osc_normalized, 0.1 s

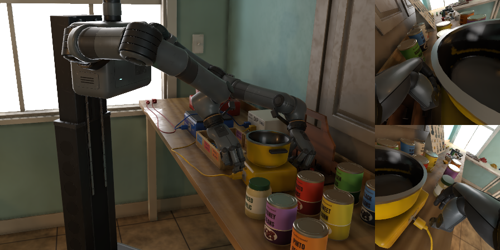R 543 -59 90, 16 17 -97, 72 -69 0, 32, tips 17 23 123, 26 71 124, 6 71 125, -13 40 66. L 697 86 48, -24 -30 -92, -86 51 6, 0, tips 24 -43 81, 23 -47 124, 6 -44 75, -13 -40 67. Base. Camera 894 -1108 574, -42 85 -31, 90 44 1

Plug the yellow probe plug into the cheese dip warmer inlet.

[0.000, 0.000, 0.000, 0.000, 0.000, 0.000, 0.33, 0.000, 0.000, 0.000, 0.000, 0.000, 0.000, 0.000, 0.000, 0.000, 0.000, 0.000, 0.000, 0.000, 0.000, 0.000, 0.000, 0.000, 0.000, 1.00, 0.000, 0.000, 0.000, 0.000, 0.000, 0.000, 0.000, 0.000, 0.000, 0.000, 0.000, 0.000, 0.000, 0.000, 0.000]
